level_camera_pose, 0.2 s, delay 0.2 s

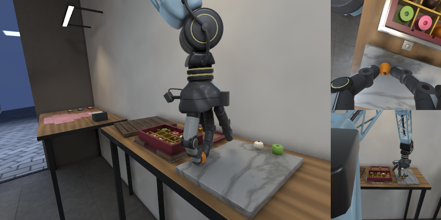R 81 183 385, 0 100 1, 62 -1 78, 20, tips 0 -25 176, 30 118 163, 0 18 178, -30 116 164. Camera 232, -1 18 98, 100 6 0
R520546346500600501562499578020t500500500i500500500m500500500r500500500

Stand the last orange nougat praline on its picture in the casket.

R512537361500600501562499578005t500503499i500497503m500496499r500493505
